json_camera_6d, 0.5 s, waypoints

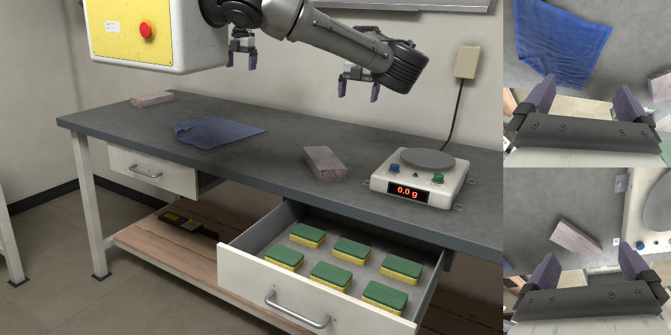R 336 -229 1304, -1 92 40, 84 23 -50, 94. L -41 -386 1552, -1 92 40, 84 23 -50, 94. Base. Camera 700, 1 -92 -40
{"right": {"position": [0.336, -0.229, 1.304], "rotation": [0.546, -0.328, 0.771, 0.837, 0.227, -0.497], "gripper": 0.094}, "left": {"position": [-0.041, -0.386, 1.552], "rotation": [0.546, -0.328, 0.771, 0.838, 0.227, -0.496], "gripper": 0.094}, "base": [0.000, 0.000, 0.000]}

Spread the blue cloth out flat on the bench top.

{"right": {"position": [0.336, -0.229, 1.304], "rotation": [0.546, -0.328, 0.771, 0.837, 0.227, -0.497], "gripper": 0.094}, "left": {"position": [-0.041, -0.386, 1.552], "rotation": [0.546, -0.328, 0.771, 0.838, 0.227, -0.496], "gripper": 0.094}, "base": [0.006, 0.000, 0.033]}
